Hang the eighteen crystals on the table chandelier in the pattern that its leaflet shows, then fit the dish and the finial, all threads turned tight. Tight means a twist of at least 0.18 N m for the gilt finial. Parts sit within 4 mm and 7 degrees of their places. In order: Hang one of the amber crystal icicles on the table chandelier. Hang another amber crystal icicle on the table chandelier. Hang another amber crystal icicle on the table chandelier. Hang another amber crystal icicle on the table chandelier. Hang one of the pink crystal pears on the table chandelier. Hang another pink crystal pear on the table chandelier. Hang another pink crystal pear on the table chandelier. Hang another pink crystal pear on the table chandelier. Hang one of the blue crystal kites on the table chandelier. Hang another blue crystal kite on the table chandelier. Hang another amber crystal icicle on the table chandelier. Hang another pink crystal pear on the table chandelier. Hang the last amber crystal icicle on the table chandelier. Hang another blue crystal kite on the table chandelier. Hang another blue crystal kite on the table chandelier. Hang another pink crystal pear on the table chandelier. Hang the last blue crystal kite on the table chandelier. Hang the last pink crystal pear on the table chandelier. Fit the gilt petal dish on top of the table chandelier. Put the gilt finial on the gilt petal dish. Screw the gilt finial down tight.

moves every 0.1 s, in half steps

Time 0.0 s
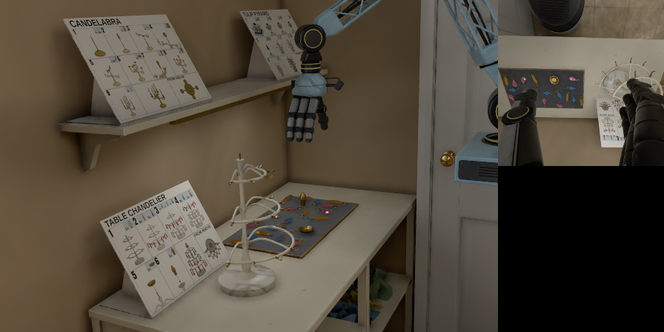C515 R545588686499600500449500414153t500408676i530590678m500590678r470590678e648466696

hold
Ri500503499r500503499
Ri500513494r500513494
Ri500521490r500521490
Ri500528482r500528482
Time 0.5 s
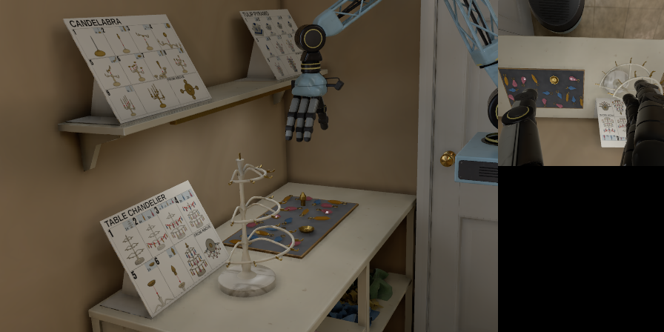C515 R545588686499600500449500414153t500408676i530606671m500590678r470606671e648466696

Ri500521485r500521485
Ri500512490r500512490
hold
Ri500508494r500508494
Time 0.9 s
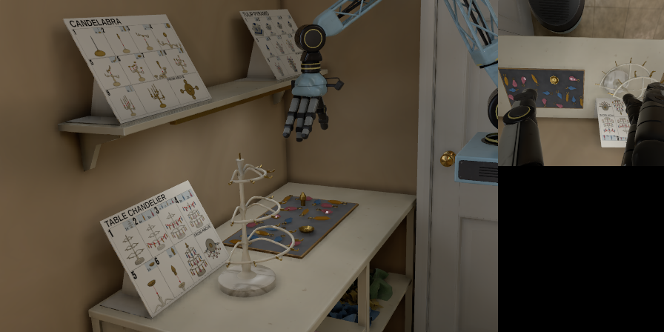C515 R545588686499600500449500414153t500407676i530618663m500590678r470618663e648466696

Ri500507494r500507494
Ri500505496r500505496 B496500499
Ri500503497r500503497 B486500498
B472500496
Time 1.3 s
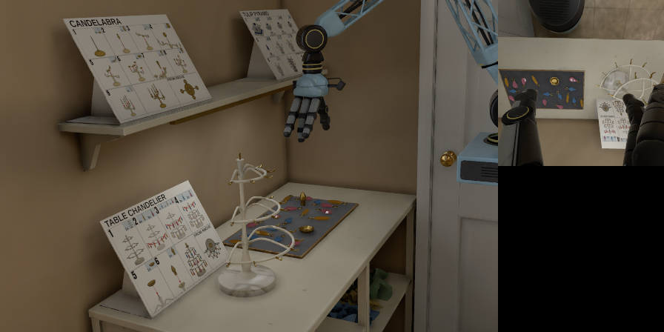C515 R548589685500600500449500414153t500407676i530623659m500590678r470623659e649466695

B458500494
Ri500504497r500504497 B447500492
B440500491
Ri500503497r500503497 B436501491
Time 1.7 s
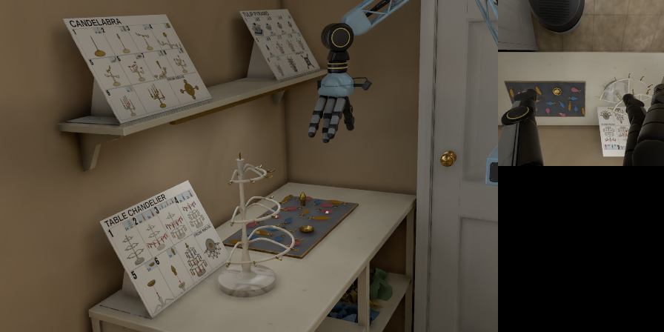C515 R567588676499600500447500415153t500407676i530624657m500590678r470624657e667466686

Ri500501499r500501499 B436501490
B440501492
B448500494
B458500496
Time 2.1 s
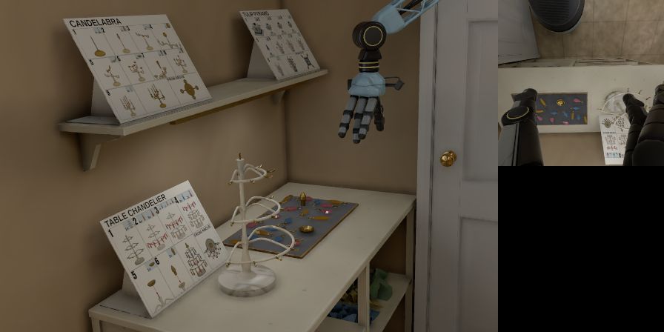C515 R587588667499600500445500416153t500407676i530625657m500590678r470625657e688466675

B472500496
B487500498
B499500504
B507500512
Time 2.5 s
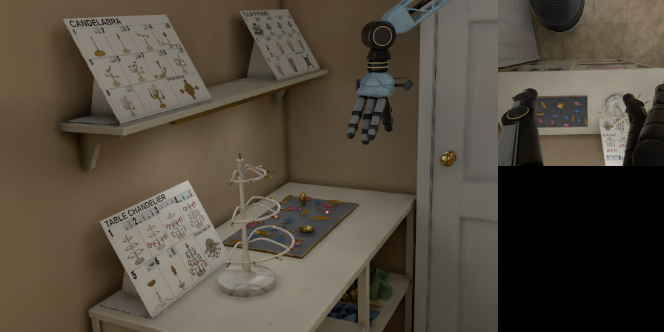C515 R591588665499600500445500416153t500407676i530625657m500590678r470625657e694466671

B514500522
B520501533
R497500499 B525501542
R499502496 B530501550
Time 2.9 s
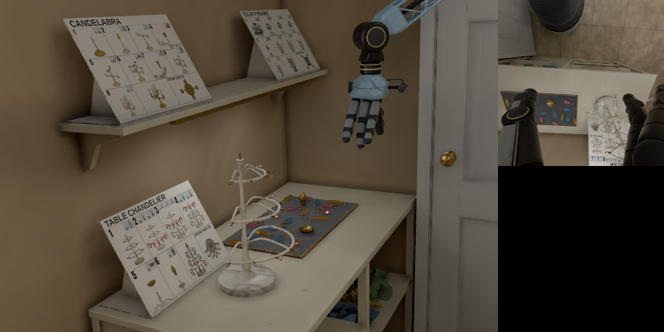C515 R582588653499600500454500411153t500407676i530625657m500590678r470625657e686466669

B535502557
B540502566
R498500499 B543503570
B545503574
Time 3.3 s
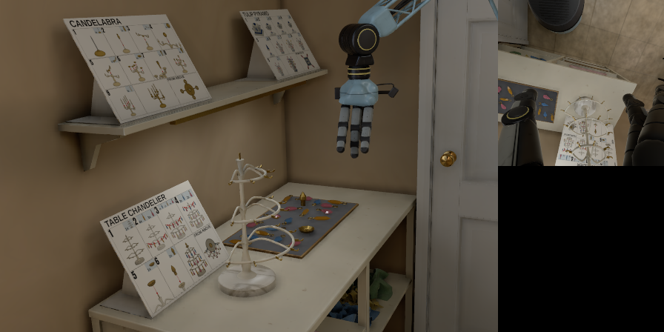C515 R570588627499600500471500404153t500407676i530625657m500590678r470625657e669466664

R502500498 B547503578
B548503579
B549504581
B548504581
